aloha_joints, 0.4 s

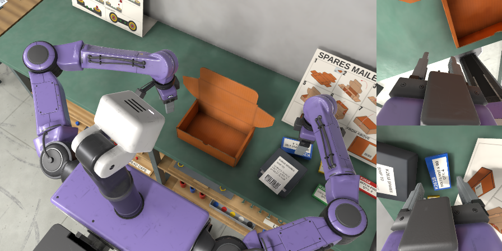R joints 90 47 86 80 -57 -104 -38, 586 -279 78, 0 0 -100, 97 24 0, 82. L joints 119 50 69 117 -43 -103 60, 436 175 163, 1 4 -100, -57 -82 -3, 50. Torso joints 677. Base. Camera -56 -247 1131, 41 28 -87, 52 -85 -3
[2.070, 0.877, 1.205, 2.047, -0.744, -1.791, 1.052, 0.54, 1.571, 0.814, 1.498, 1.393, -0.991, -1.810, -0.671, 0.87, 0.677, 0.000, 0.000, 0.000]

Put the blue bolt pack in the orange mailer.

[2.070, 0.877, 1.205, 2.047, -0.744, -1.791, 1.052, 0.54, 1.498, 0.787, 1.472, 1.351, -1.073, -1.696, -0.747, 0.87, 0.677, 0.000, 0.000, 0.000]
